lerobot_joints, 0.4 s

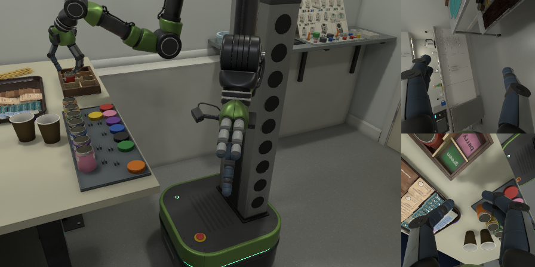R joints 1 6 117 -20 -88 -154, 525 -263 891, -1 0 -100, -84 53 0, 51, tips 0 -35 145, 12 33 146, -12 33 146. L joints 58 -9 134 0 -102 0, 323 599 952, 48 75 -46, -25 -38 -89, 126, tips 0 75 145, 12 -74 147, -12 -74 147. Torso joints 588. Base. Camera 573 1020 1306, -36 -79 -50, -91 41 3
{"right_j1.pos": 0.6, "right_j2.pos": 6.1, "right_j3.pos": 116.7, "right_j4.pos": -20.0, "right_j5.pos": -87.7, "right_j6.pos": -154.0, "right_grip.pos": 40, "right_thumb_x.pos": 0.0, "right_thumb_y.pos": -34.7, "right_thumb_z.pos": 145.0, "right_index_x.pos": 11.5, "right_index_y.pos": 32.8, "right_index_z.pos": 146.0, "right_middle_x.pos": -11.5, "right_middle_y.pos": 33.1, "right_middle_z.pos": 146.2, "left_j1.pos": 57.6, "left_j2.pos": -9.0, "left_j3.pos": 133.7, "left_j4.pos": 0.2, "left_j5.pos": -101.7, "left_j6.pos": -0.3, "left_grip.pos": 100, "left_thumb_x.pos": 0.0, "left_thumb_y.pos": 75.2, "left_thumb_z.pos": 145.4, "left_index_x.pos": 11.5, "left_index_y.pos": -74.1, "left_index_z.pos": 146.5, "left_middle_x.pos": -11.5, "left_middle_y.pos": -74.1, "left_middle_z.pos": 146.5, "t1.pos": 587.9, "forward.pos": 0.0, "left.pos": 0.0, "turn_left.pos": 0.0}

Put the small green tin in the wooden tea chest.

{"right_j1.pos": -14.8, "right_j2.pos": 8.7, "right_j3.pos": 113.3, "right_j4.pos": -26.8, "right_j5.pos": -91.5, "right_j6.pos": -143.5, "right_grip.pos": 40, "right_thumb_x.pos": 0.0, "right_thumb_y.pos": -34.0, "right_thumb_z.pos": 145.1, "right_index_x.pos": 11.5, "right_index_y.pos": 33.0, "right_index_z.pos": 146.1, "right_middle_x.pos": -11.5, "right_middle_y.pos": 33.4, "right_middle_z.pos": 146.2, "left_j1.pos": 57.6, "left_j2.pos": -9.0, "left_j3.pos": 133.7, "left_j4.pos": 0.2, "left_j5.pos": -101.7, "left_j6.pos": -0.3, "left_grip.pos": 100, "left_thumb_x.pos": 0.0, "left_thumb_y.pos": 75.2, "left_thumb_z.pos": 145.4, "left_index_x.pos": 11.5, "left_index_y.pos": -74.1, "left_index_z.pos": 146.5, "left_middle_x.pos": -11.5, "left_middle_y.pos": -74.1, "left_middle_z.pos": 146.5, "t1.pos": 587.9, "forward.pos": 0.0, "left.pos": -0.2, "turn_left.pos": 0.0}
